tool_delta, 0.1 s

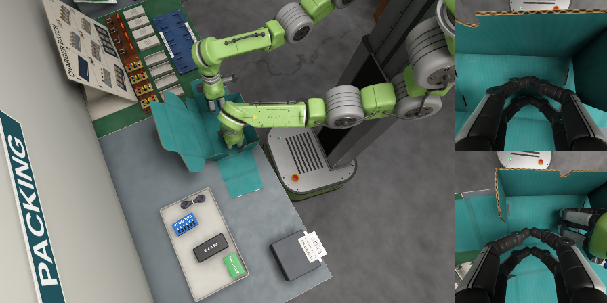R -59 979 545, 5 98 -17, 32 -18 -93, 0, tips 18 -7 146, 18 6 146, -18 5 146, -18 -8 146. L -4 1050 447, -4 99 11, 33 12 -94, 0, tips 19 3 144, 18 -6 145, -18 -7 145, -18 2 145. Base. Camera 1886, -1 93 36, 100 2 0

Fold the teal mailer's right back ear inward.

R496462475478496502501t500503499i500496498m500497499r500503499 L501501510500500500500t499475484i500539472m500538473r500464473 B500500500
